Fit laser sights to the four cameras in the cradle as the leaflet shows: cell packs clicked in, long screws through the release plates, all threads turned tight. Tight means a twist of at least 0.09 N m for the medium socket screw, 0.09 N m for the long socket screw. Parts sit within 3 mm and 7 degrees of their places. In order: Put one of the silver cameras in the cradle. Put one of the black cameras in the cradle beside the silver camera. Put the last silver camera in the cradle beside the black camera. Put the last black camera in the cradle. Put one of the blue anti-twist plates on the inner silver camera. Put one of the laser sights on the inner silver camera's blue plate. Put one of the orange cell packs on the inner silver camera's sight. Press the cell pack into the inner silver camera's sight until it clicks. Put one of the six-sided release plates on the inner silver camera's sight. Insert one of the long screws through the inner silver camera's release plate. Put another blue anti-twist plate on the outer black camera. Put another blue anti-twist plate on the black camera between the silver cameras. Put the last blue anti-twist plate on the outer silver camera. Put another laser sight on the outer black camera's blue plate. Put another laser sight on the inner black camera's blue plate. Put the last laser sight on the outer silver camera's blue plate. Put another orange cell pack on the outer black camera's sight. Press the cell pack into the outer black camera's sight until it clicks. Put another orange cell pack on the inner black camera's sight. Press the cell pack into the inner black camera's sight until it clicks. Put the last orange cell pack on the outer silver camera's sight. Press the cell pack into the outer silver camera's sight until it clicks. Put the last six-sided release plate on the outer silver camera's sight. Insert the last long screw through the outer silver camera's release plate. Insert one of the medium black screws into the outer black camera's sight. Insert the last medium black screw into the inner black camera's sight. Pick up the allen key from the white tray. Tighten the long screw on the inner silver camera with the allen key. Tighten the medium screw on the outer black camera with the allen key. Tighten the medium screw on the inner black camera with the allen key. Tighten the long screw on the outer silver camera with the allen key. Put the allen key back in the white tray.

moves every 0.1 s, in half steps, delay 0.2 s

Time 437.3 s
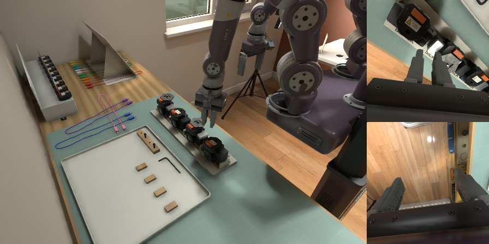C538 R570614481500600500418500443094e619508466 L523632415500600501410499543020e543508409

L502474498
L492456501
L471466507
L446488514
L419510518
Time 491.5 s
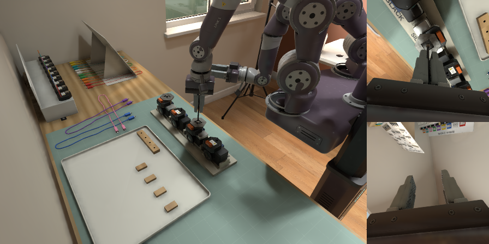C538 R529618493405500530470500405050e595549473 L515625426500600500400500504008e549508413

L502498500500386500500
L504496500500386500500
L504496500500386500500
L502498498500386500500
L502498498500384500500
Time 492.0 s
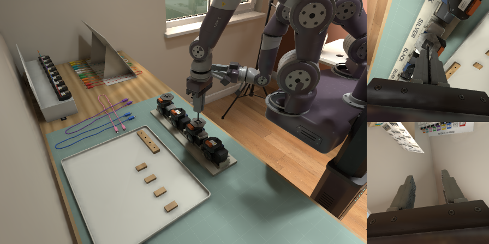C538 R529618493405500530470500405050e595549473 L515625426500600500451500413008e549508413

L504498500500386500500
L504498500500386500500
L502498500500386502500
L502498498500384502500
L504498498502386500500
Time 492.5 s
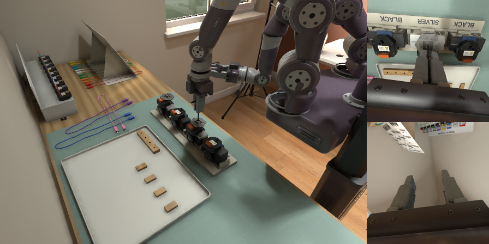C538 R529618493405500530470500405050e595549473 L515625426501600500556499417008e549508413

L502498500502386500500
L502498500500386500500
L502498500500384500500
L502498500500394500500
L502498498500434502500
